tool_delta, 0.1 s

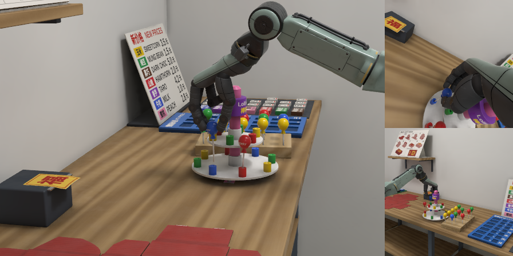R 40 333 1391, 0 100 0, -85 0 53, 20, tips 19 36 148, 30 75 150, 8 76 149, -13 51 68. Base. Camera 1324, 0 24 97, 100 2 0

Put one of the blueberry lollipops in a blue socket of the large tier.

R499500503500500500485t501509498i499495499m500497499r500500500 B500500500
